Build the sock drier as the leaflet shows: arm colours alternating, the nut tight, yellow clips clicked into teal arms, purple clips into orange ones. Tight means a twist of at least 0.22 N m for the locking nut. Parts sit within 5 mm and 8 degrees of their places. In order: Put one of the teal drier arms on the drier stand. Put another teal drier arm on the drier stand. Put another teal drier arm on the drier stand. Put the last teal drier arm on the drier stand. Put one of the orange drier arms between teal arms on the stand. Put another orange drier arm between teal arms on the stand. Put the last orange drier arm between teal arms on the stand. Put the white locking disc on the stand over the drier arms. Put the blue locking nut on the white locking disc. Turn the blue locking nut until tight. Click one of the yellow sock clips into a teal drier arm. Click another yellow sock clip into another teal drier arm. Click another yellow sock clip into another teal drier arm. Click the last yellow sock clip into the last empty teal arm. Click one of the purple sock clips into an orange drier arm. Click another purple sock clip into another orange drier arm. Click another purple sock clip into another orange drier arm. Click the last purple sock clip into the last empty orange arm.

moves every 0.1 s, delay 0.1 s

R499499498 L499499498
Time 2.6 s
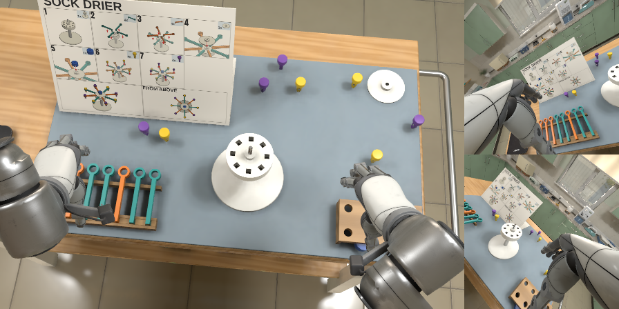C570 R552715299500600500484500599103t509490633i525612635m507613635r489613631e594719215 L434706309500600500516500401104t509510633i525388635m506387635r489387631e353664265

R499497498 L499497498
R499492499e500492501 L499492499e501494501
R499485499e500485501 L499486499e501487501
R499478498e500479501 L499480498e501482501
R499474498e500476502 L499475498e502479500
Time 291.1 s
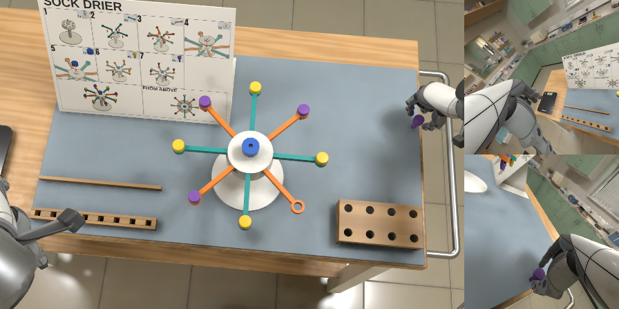C570 R608775371500600500438500578016t515528634i517573636m507547580r489543571e615677281 L426670285500600500564500423104t509510633i525388635m506387635r489387631e377627206

Rt501504500i500494500
Rt500504500i500494500
R500497498t500503499i500496499
R500490498t501509497i502490496m500500498r500500498
R498482497t501516495i502484494m500500496r500500497
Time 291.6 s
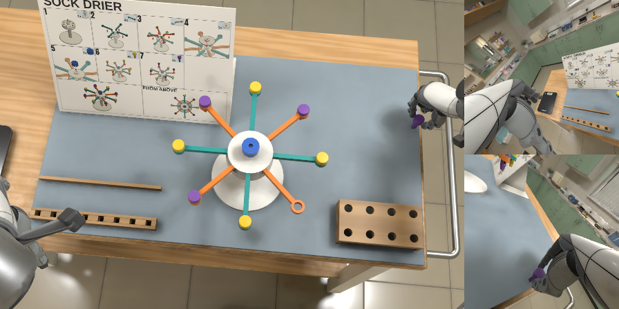C570 R608775371500600500438500578011t515530634i516567636m507547580r489543571e615676281 L426670285500600500564500423104t509510633i525388635m506387635r489387631e377627206

R491474492500497500500t502518495i503484494
R482470484500494500500t501518495m500500497r500500497e507474492
R472467476500491500500t501518495m500500497r500500497e509469486
R465467470500489500500t501517495m500500497r500500497e506464487
R461470468499487501500t502517495m500500497r500501497e503468489
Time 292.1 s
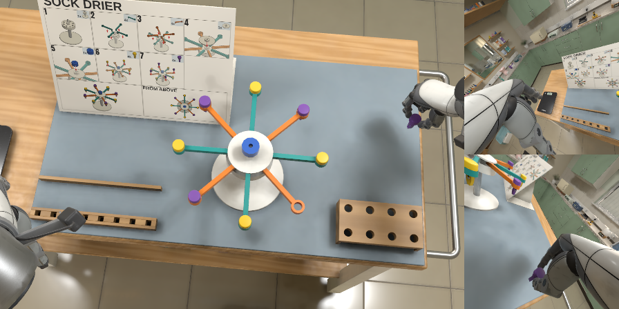C570 R599761365500600501431500572009t515531634i518566635m507548575r489543566e618662277 L426669285500600500564500423104t509510633i525388635m506387635r489387631e377627206

R460475467499487501500t502517495m500500497r500501497e508482484
R460475467499487501500t502517495m500500497r500501497e515494476
R459473465499486501500t502517495m500500497r500501497e519505472
R457472463500485501500t502517495m500500497r500501498e520516472
R455472463500485501500t502517495m500501497r500501499e518526475
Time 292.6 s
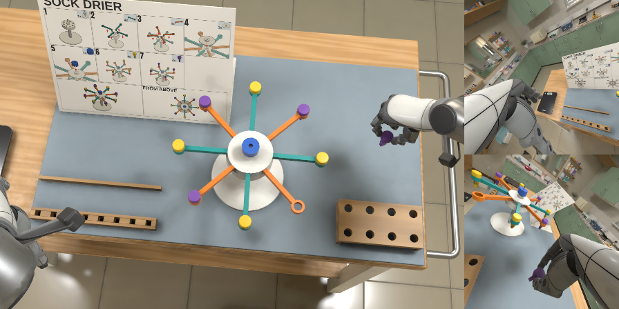C570 R577748348500600500415500553009t515532634i518566635m507548570r489545561e623652267 L426670285500600500564500423104t509510633i525388635m506387635r489387631e378627206

R454473463499485501500t502517495r500502499e514531480
R454474463499485500500t502517495e510538486
R453475464500485500500t502517495e506542491
R453476464500485501500t502517495e500529501
R454478463499485501500t502517495
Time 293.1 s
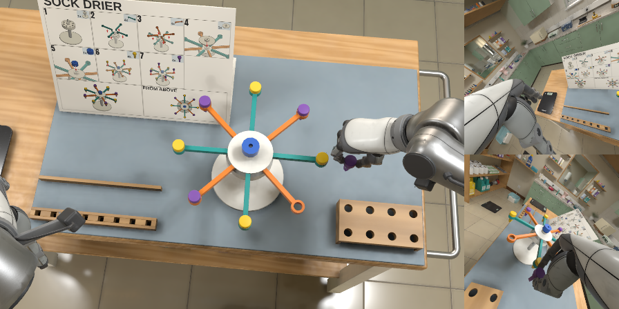C570 R552735329500600501404500528009t515532634i518566635m507549568r489547560e630668256 L426670285500600500564500423104t509510633i525388635m506387635r489387631e378627206

R454480463499485501500t502517495
R458486467499487501500
R467495473499489501500
R479503482499493501500
R490510491500497501500e496493508
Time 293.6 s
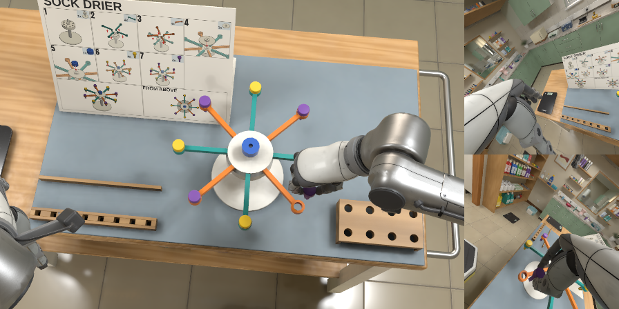C570 R532728313500600500400500505009t515532634i518566635m507549568r489547560e628668262 L425670285500600500564500423104t509510633i525388635m506387635r489387631e378627206

R498511496
hold
R500500498500500500500
hold
hold
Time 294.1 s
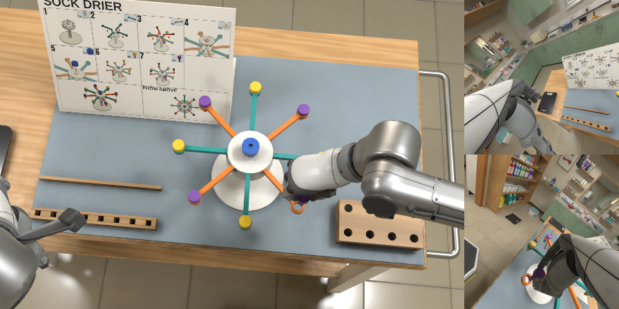C570 R530732311500600500400500503009t515532634i518566635m507549568r489547560e627667264 L426669285500600500564500423104t509510633i525388635m506387635r489387631e378627206

R499501497501500500500
R498503495502500499500
R498504495502500499500
R499504496
R500506498
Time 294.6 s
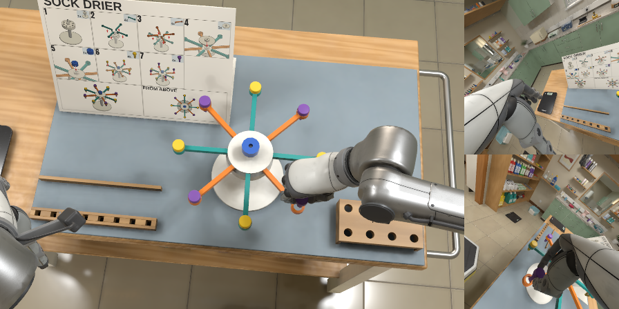C570 R530734310501600502400501503009t515532634i518566635m507549568r489547560e626666264 L426670285500600500564500423104t509510633i525388635m506387635r489387631e378627206

R500508498
R500510498
R500511498
R500511498
R500510498
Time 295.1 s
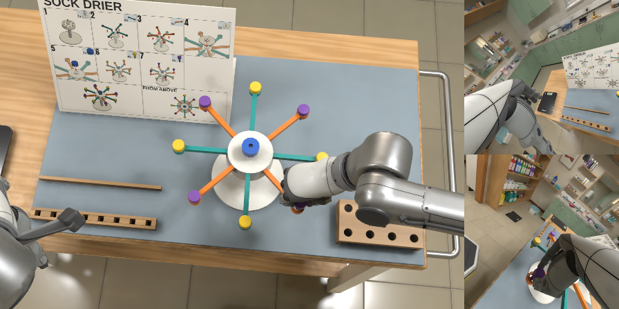C570 R530739310501600502400501503009t515532634i518566635m507549568r489547560e626666265 L426670285500600500564500423104t509510633i525388635m506387635r489387631e378627206

R500509499
R500508499
R500507498
R500506498
hold
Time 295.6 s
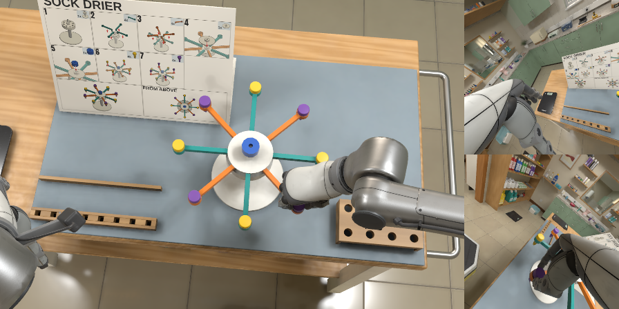C570 R530744310501600502400501503009t515532634i518566635m507549568r489547560e625666267 L426670285500600500564500423104t509510633i525388635m506387635r489387631e378627206

hold
R501498498
R501496498
hold
hold
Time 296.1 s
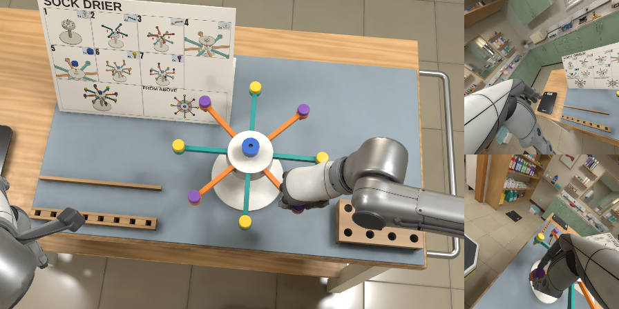C570 R530744311501600502400501503009t515532634i518566635m507549568r489547560e625667266 L425670285500600500564500423104t509510633i525388635m506387635r489387631e378627206

hold
R500498498t502509498i501492498
R500499498t500499500i500499500
Ri500501500
R500498498t500499500
R500491498i500501500e498495502
R500482498t500499500
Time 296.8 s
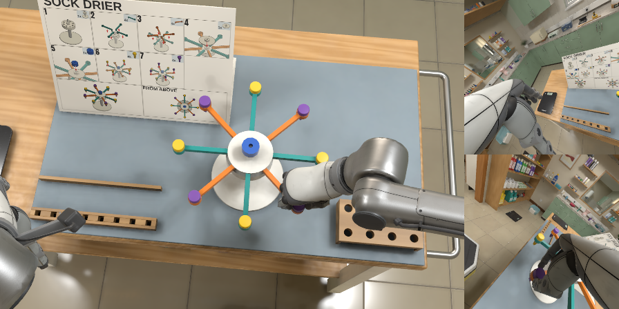C570 R530744310501600502400501503012t515530634i518569636m507549568r489547560e625667266 L426670285500600500564500423104t509510633i525388635m506387635r489387631e378627206

R500475498t499496500i500505500m500500501r500500501
R501471498t499492500i500509500m500500502r500498505
R505465499t498489500i499512500m500498508r500499505
R513460500t498489500i499512500m500498508r500499506
R528463502t499493500m500499508r500499506
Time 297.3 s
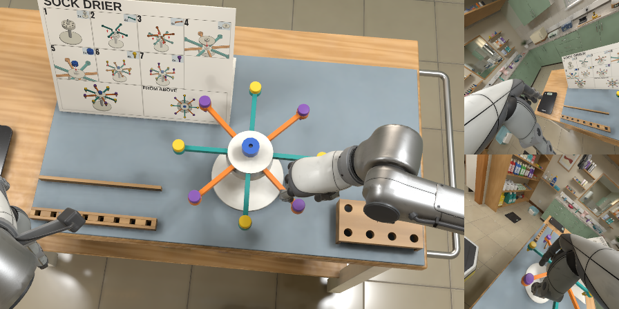C570 R531729311501600502400501503026t514521634i517579636m507547573r489546565e627667262 L426670285500600500564500423104t509510633i525388635m506387635r489387631e378627206

R542469503m500500505e510525475
R550474504i500502500r500498504e509527474
R553477504m500500502
R550479504e504517483
R543482504e501518491
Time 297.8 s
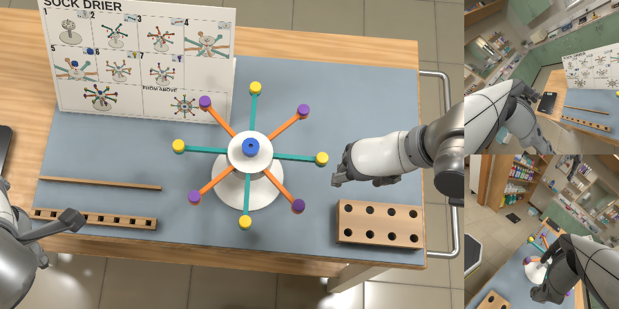C570 R555714313500600503400500504034t513516634i517586636m507547580r489543571e633679248 L426669285500600500564500423104t509510633i525388635m506387635r489387631e378627206

R531486503e499510498
R521491501
R511495500
R504498499
hold
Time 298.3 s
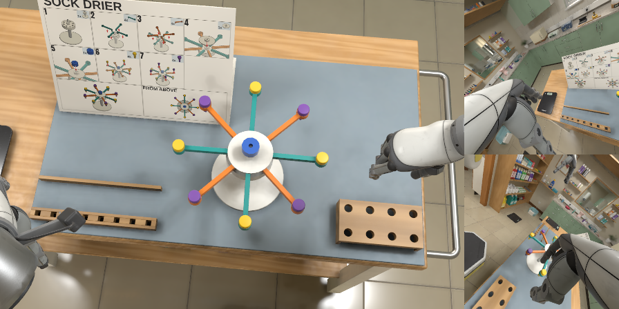C570 R568709315500600502400500503034t513516634i517586636m507547580r489543571e633684244 L426670285500600500564500423104t509510633i525388635m506387635r489387631e378627206

hold
hold
hold
hold
hold
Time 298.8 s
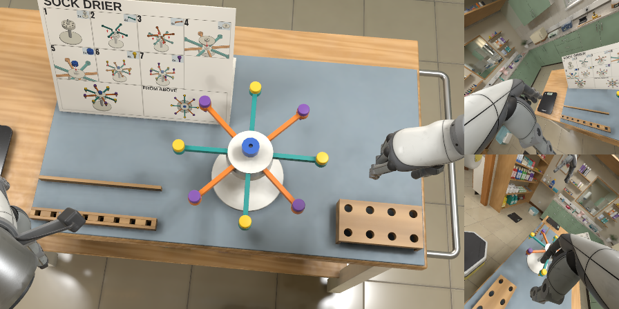C570 R568709315501600502400501503034t513516634i517586636m507547580r489543571e633684244 L426670285500600500564500423104t509510633i525388635m506387635r489387631e378627206

hold
hold
hold
hold
hold
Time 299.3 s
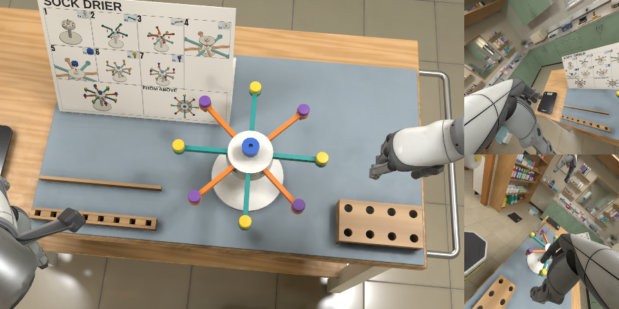C570 R568709315501600502400501503034t513516634i517586636m507547580r489543571e633684244 L426670285500600500564500423104t509510633i525388635m506387635r489387631e378627206

done
